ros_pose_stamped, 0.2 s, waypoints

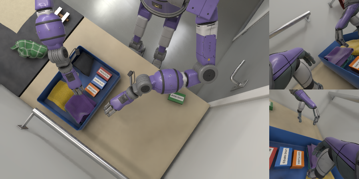R 541 -214 111, 6 4 -100, 69 72 7, 48, tips 15 17 124, 21 79 126, 4 80 125, -12 80 121. L 578 -8 137, 36 -22 -91, -78 46 -42, 66, tips 15 -6 124, 21 -87 125, 4 -87 125, -13 -87 122. Base. Camera 615 128 1302, -14 -6 -99, -40 92 0
right_pose: {position: {x: 0.5411, y: -0.2136, z: 0.1113}, orientation: {x: 0.371, y: 0.928, z: 0.031, w: 0.020}}
right_gripper: {position: 0.0478}
right_thumb: {thumb_x: 0.0151, thumb_y: 0.0166, thumb_z: 0.1244}
right_index: {index_x: 0.0211, index_y: 0.0785, index_z: 0.1255}
right_middle: {middle_x: 0.0043, middle_y: 0.0803, middle_z: 0.1255}
right_ring: {ring_x: -0.0122, ring_y: 0.0798, ring_z: 0.1215}
left_pose: {position: {x: 0.5776, y: -0.0081, z: 0.1368}, orientation: {x: -0.483, y: 0.848, z: -0.188, w: 0.108}}
left_gripper: {position: 0.0661}
left_thumb: {thumb_x: 0.0147, thumb_y: -0.0062, thumb_z: 0.1243}
left_index: {index_x: 0.0214, index_y: -0.0874, index_z: 0.1255}
left_middle: {middle_x: 0.0043, middle_y: -0.0873, middle_z: 0.1249}
left_ring: {ring_x: -0.0128, ring_y: -0.0875, ring_z: 0.1215}
base: {forward: 0.0000, left: 0.0000, turn_left: 0.000}

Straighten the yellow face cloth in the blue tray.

right_pose: {position: {x: 0.5436, y: -0.2380, z: 0.1161}, orientation: {x: 0.490, y: 0.870, z: 0.048, w: 0.030}}
right_gripper: {position: 0.0440}
right_thumb: {thumb_x: 0.0148, thumb_y: 0.0180, thumb_z: 0.1244}
right_index: {index_x: 0.0211, index_y: 0.0756, index_z: 0.1255}
right_middle: {middle_x: 0.0042, middle_y: 0.0794, middle_z: 0.1254}
right_ring: {ring_x: -0.0122, ring_y: 0.0758, ring_z: 0.1215}
left_pose: {position: {x: 0.5772, y: -0.0086, z: 0.1377}, orientation: {x: -0.483, y: 0.848, z: -0.188, w: 0.108}}
left_gripper: {position: 0.0667}
left_thumb: {thumb_x: 0.0148, thumb_y: -0.0057, thumb_z: 0.1243}
left_index: {index_x: 0.0214, index_y: -0.0875, index_z: 0.1255}
left_middle: {middle_x: 0.0033, middle_y: -0.0876, middle_z: 0.1259}
left_ring: {ring_x: -0.0128, ring_y: -0.0876, ring_z: 0.1216}
base: {forward: -0.0008, left: 0.0001, turn_left: 0.000}
